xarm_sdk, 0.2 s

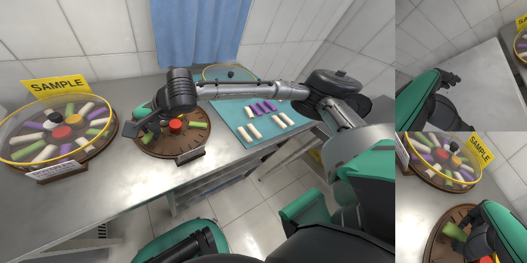R 453 -46 48, 0 0 -100, 86 51 0, 10, tips 16 30 124, 15 64 125, 7 45 62, -10 42 56, -22 42 51. L 337 480 299, 0 0 -100, -94 -33 0, 96, tips 15 12 123, 21 -106 124, 4 -106 125, -13 -107 122, -28 -104 102. Base. Head -26 38. Camera 181 -38 386, 53 -34 -78, -43 -90 11
right.set_servo_cartesian([452.8, -45.8, 48.1, -180.0, 0.0, 120.8])
right.set_gripper_position(86)
right.move_thumb(15.8, 30.1, 124.2)
right.move_index(15.4, 64.5, 125.1)
right.move_middle(6.6, 45.2, 62.2)
right.move_ring(-10.0, 42.5, 56.2)
right.move_little(-21.7, 42.0, 51.3)
left.set_servo_cartesian([337.3, 479.6, 299.0, -179.9, 0.0, -70.5])
left.set_gripper_position(850)
left.move_thumb(15.1, 12.0, 123.1)
left.move_index(21.1, -105.7, 124.2)
left.move_middle(4.0, -106.2, 125.3)
left.move_ring(-12.5, -106.9, 121.5)
left.move_little(-28.1, -104.4, 102.2)
base.move(0.0, 0.0, 0.0)
head.move(-26.0, 38.5)

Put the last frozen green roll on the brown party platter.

right.set_servo_cartesian([452.7, -46.4, 46.1, -180.0, 0.0, 121.0])
right.set_gripper_position(0)
right.move_thumb(17.6, 44.2, 120.1)
right.move_index(17.3, 51.2, 121.2)
right.move_middle(6.7, 44.4, 62.8)
right.move_ring(-10.5, 42.0, 56.7)
right.move_little(-21.1, 41.1, 51.9)
left.set_servo_cartesian([337.3, 479.8, 298.9, -179.8, 0.0, -70.4])
base.move(0.0, 0.1, 0.0)
